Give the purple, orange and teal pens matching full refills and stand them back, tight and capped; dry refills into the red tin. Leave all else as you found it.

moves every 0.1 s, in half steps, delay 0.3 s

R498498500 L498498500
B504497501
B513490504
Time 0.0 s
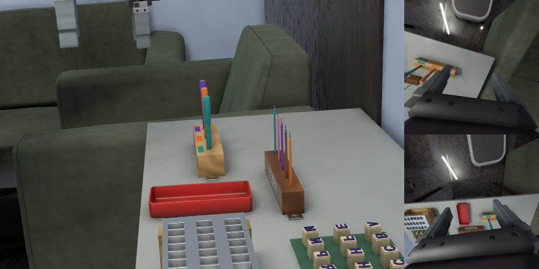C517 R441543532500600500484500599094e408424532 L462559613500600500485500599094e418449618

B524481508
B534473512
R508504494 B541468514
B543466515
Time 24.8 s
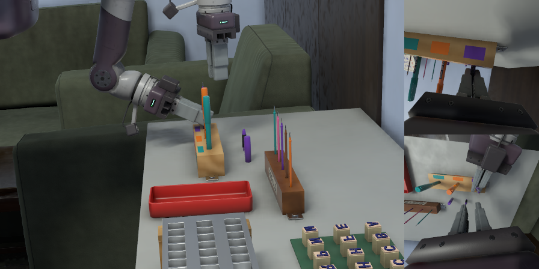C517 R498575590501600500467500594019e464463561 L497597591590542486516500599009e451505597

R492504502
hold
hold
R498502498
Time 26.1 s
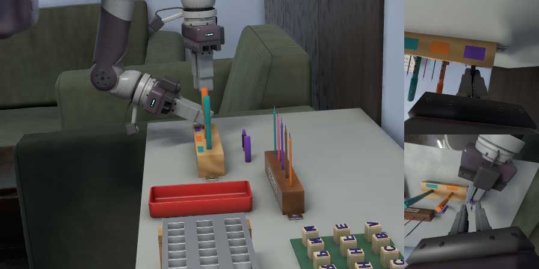C517 R493583591500600500464500593019e463469565 L497597591589542486516500599009e451505597

R498498498500500500480
hold
hold
R498498500
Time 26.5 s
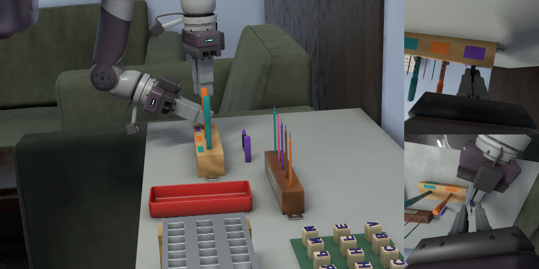C517 R493585592500600500464500593019e464470565 L497597591590542486516500599009e451505597

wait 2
R498496500
R498490500
R498476500
R498460500
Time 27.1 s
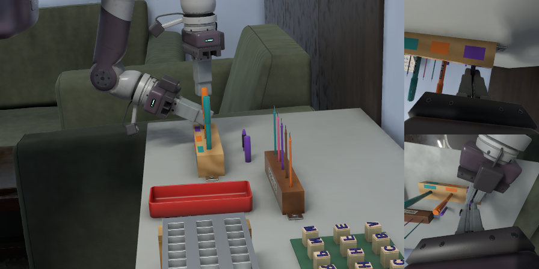C517 R493585591500600500464500593002e464469565 L497597591589542486516500599009e451505597

R498442498
R498430498 L498498500500500500521
R498426498
R498430498 L494498500
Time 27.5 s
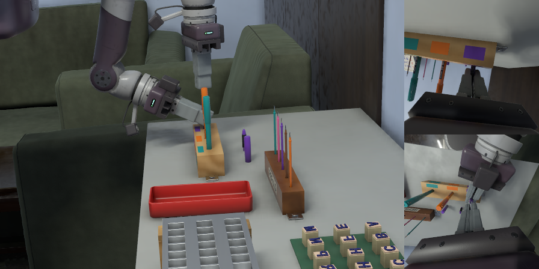C517 R493578592500600500464500593002e462463563 L497597591590542486516500599009e451505597

R498446500 L484492501
R498466500 L470484504
R498484500 L456478507
L449476509
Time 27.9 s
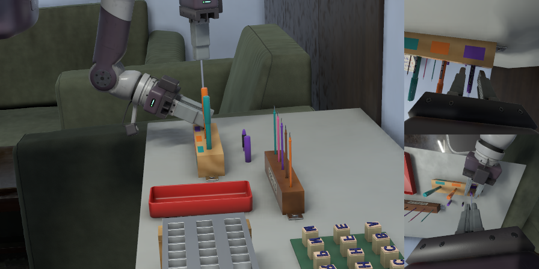C517 R493563591500600500464500593002e458452560 L496597591589542486516500599030e451504597

L456482507
L472488504
L486492501
hold
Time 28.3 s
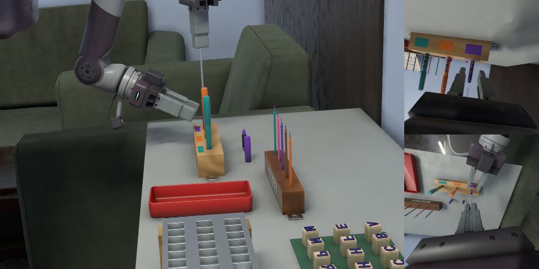C517 R493560591500600500464500593002e458451560 L487593592589543486516501599030e449501598

hold
hold
R500496496502496496500
R504496492504490492500
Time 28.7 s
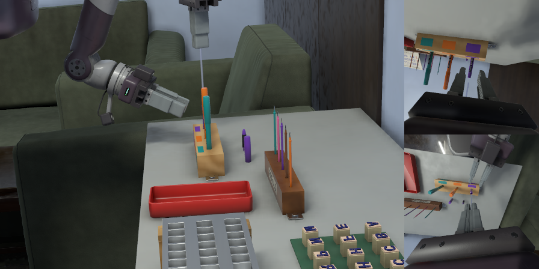C517 R493560591500600500464500593002e458451560 L484592593589542486516501599030e449501598

R507496484507484488500
R511496481511480485500
R513496477511476483500
R514496473509476478500
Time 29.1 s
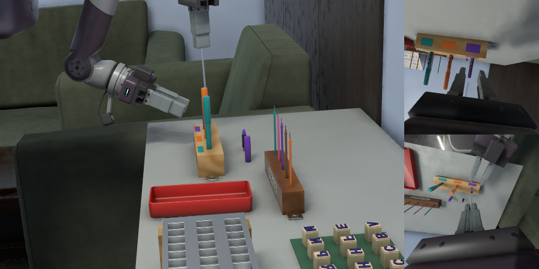C517 R494560590504600503459499591002e457450559 L484592593589542486516501599030e449501598

R508500458509486478500
R501504444511496479500
R494508426511508481500
R491512409511518481500e505492456
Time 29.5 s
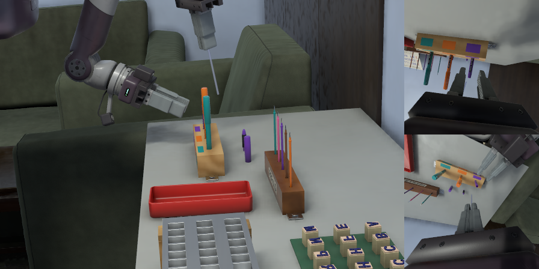C517 R497559583519597514444499583002e456445552 L484592593589542486516501599030e449501598

R492514401511522481500e511498455
R492514399509524480500e515506453
R490516399507526478500e516516457
R490516401507526478500e522526457
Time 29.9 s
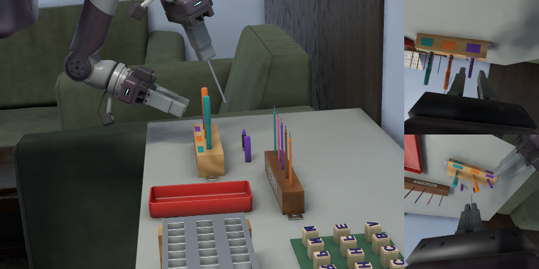C517 R496562565534592520453499588002e457443542 L484592593589542486516501599030e449501598

R485526407505526476500
R483538413505524476500
R478548421505524474500
R474556426503524474500
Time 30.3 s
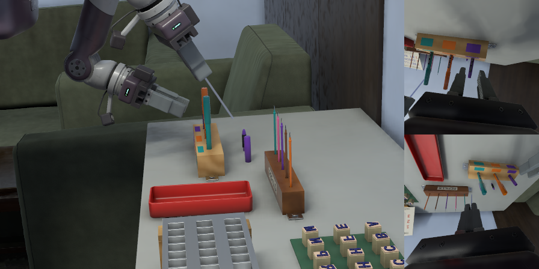C517 R494567543552583517470499595002e462449532 L484592593589542486516501599030e449501598

R472560430501524474500
R471556438501522476500 L498498500
R477540453501516482500
R486524469501512488500
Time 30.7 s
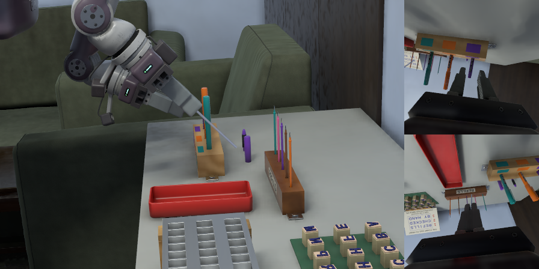C517 R489579526569571509487500599002e469471523 L484592593589542486516501599030e449501598

R493512486
hold
R498500502
hold
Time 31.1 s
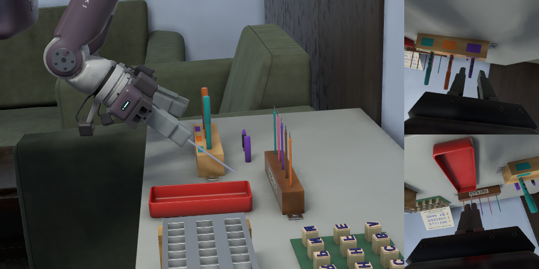C517 R486585519577564503496500600002e469485518 L484591592589542486516500599030e449501598

hold
hold
R498504500500500496500
R498510500500500494500
R496520500501500490500
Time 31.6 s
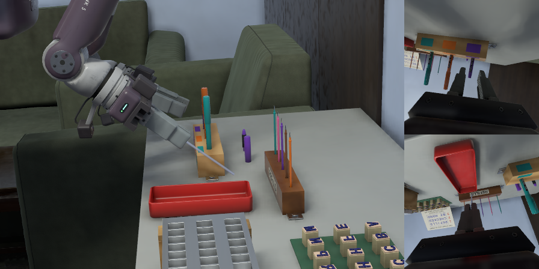C517 R486585519576564503496500600002e469485518 L484591593589542486516501599030e449501598

R494528500501500486500
R492534498499500482500
R492536498499500482500
R492534498501502482500
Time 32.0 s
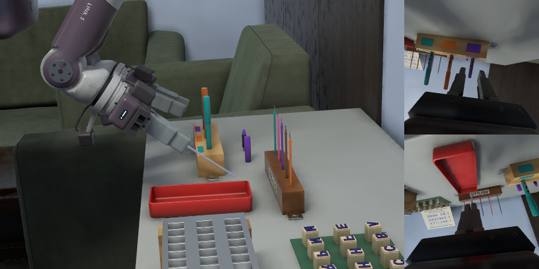C517 R486589519580560503496500600002e468494517 L484591593589542486516501599030e449501598

R492532500501502484500
R492522500501500488500
R494512500500500494513
R496504500500500498500
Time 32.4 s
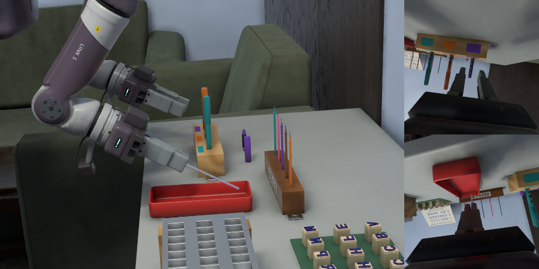C517 R485597518588548503497500600002e464510517 L484591593589542486516500599030e449501598

hold
hold
hold
R498494502500500504500
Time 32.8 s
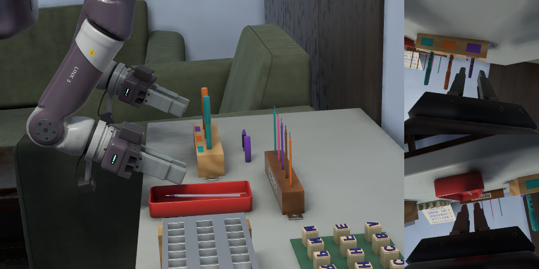C517 R484600518590544503497500600015e463513517 L484591593589542486516500599030e449501598

R498488502499500510500
R498480500499500520500
R500470500498500528504
R510464505498498532500
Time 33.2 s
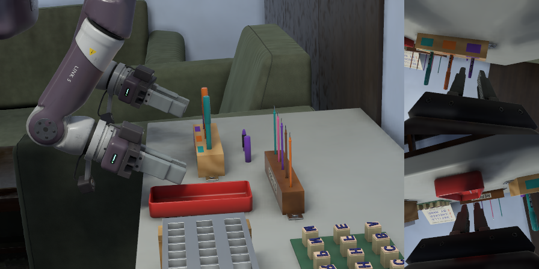C517 R484599518589546503497500600015e464510517 L484591593589542486516500599030e449501598

R522460507500498534500
R535458510500498534500
R543456512498496534500
R547452513498496534500
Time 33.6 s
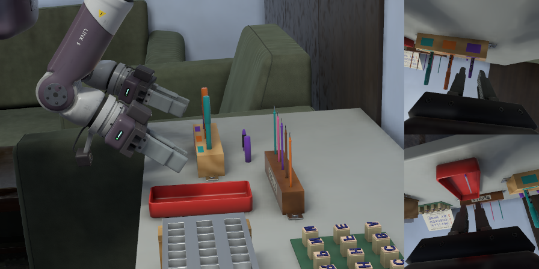C517 R485592519577564503496500600019e470489518 L484591593589542486516500599030e449501598

R547452513498496534500
R549456513496494536500
R553464513494492534500
R557474515492488530500
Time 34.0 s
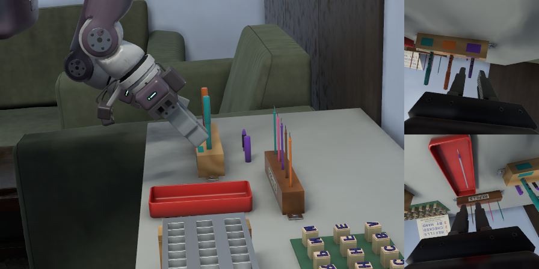C517 R495583521558581504494500600019e470464519 L484592593589542486516501599030e449501598

R559484515492484530500
R561490514492482528500
R559494513492480528500
R557494515492478528500
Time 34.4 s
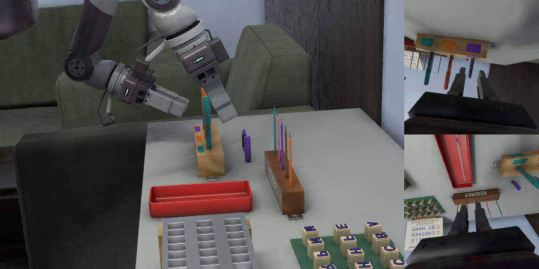C517 R508576525536593503486502599019e471455521 L484591593589542486516500599030e449501598

R553496513495478526500
R541502510495478524500
R526510507495480520500
R510512505497484514500
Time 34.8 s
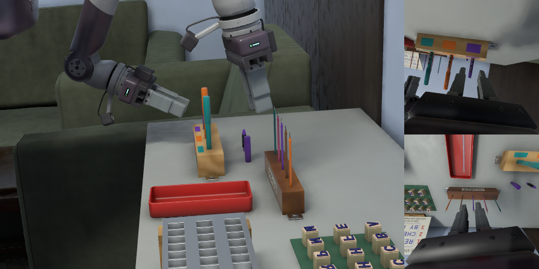C517 R521575528515599502470503595019e477460523 L484591593589542486516500599030e449501598

R500508502500490508500
R496502500
R496500500
R498498500500500500500
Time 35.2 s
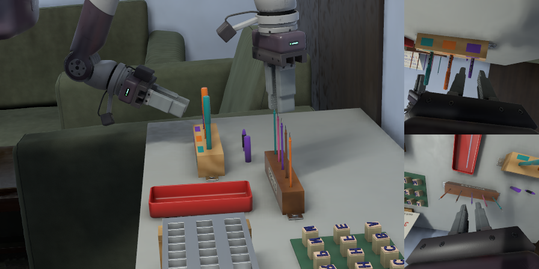C517 R527577529501600500456500590019e481467524 L484592593589542486516501599030e449501598

hold
hold
hold
hold
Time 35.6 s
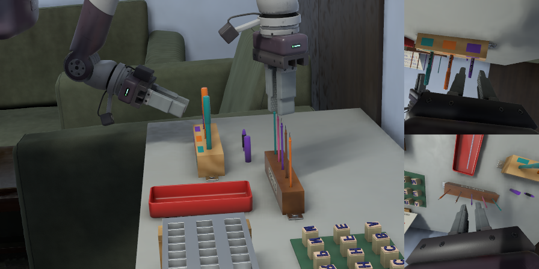C517 R526578529500600500455500589019e481467524 L484591593589542486516500599030e449501598

R496498502
hold
hold
R498498502
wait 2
